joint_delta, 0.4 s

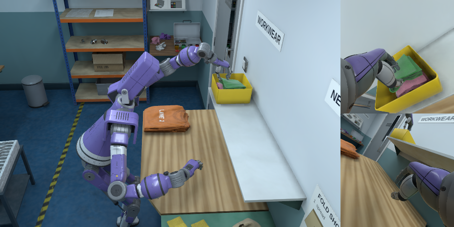R joints 18 54 15 110 110 -53 -55, 464 -273 952, 37 44 -82, 52 63 57, 28, tips 15 25 125, 21 69 125, 4 68 125, -13 69 122. L joints 144 23 -76 55 71 -84 30, 677 150 1303, 17 0 -99, -99 0 -17, 29, tips 15 -25 124, 21 -68 125, 4 -68 125, -13 -69 121. Torso joints 415. Base. Camera 262 -1467 2141, 4 83 -56, 100 -5 1

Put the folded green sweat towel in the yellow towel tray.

R500500500500500500500501t500500500m500501500r500500500 L518502508507506474501501t500500500i500500500m500500500r500500500
